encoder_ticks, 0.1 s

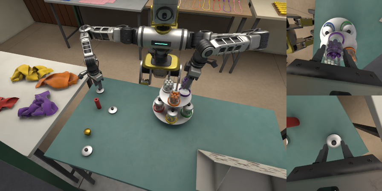R joints 110 101 -119 129 -99 85 -119, 279 -394 53, 1 0 -100, -52 -85 0, 41. L joints 128 54 -105 121 -59 84 -27, 342 164 241, -1 -17 -99, 100 -3 0, 55. Torso joints 338. Base. Camera 967 53 832, -64 -13 -76, -18 98 -2
3305,3193,689,3513,924,3012,694,41,3504,2664,849,3425,1380,3002,1736,55,338,0,0,2048

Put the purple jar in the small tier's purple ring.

3305,3194,689,3512,924,3012,694,41,3498,2661,846,3420,1371,2997,1733,49,338,0,0,2048
